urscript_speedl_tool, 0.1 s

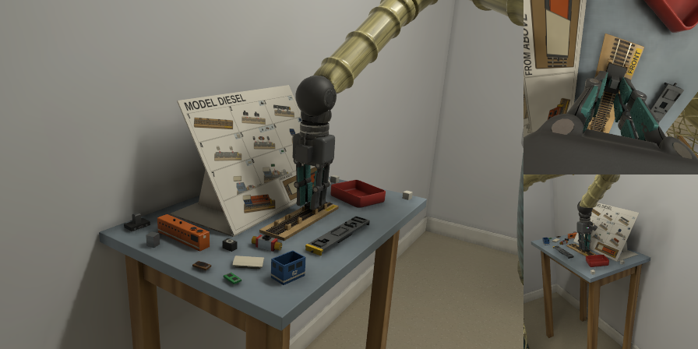R 119 352 952, 1 100 1, 79 0 -61, 24. Camera 395, 0 30 95, 100 -1 0

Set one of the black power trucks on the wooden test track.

speedl(in_tool([-0.001, -0.003, -0.005, 0.00, 0.00, 0.00]), a=5)
rq_move(192)
